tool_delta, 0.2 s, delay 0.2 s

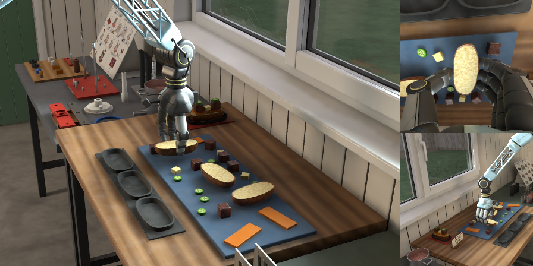R -66 728 1532, 0 100 0, -30 0 95, 53, tips 0 -41 176, 30 34 178, 0 35 178, -30 33 178. Base. Camera 800, 0 42 91, 100 0 0

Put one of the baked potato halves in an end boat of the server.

R554514481500500552485t500505499i500497499m500498500r500497499 B500500500
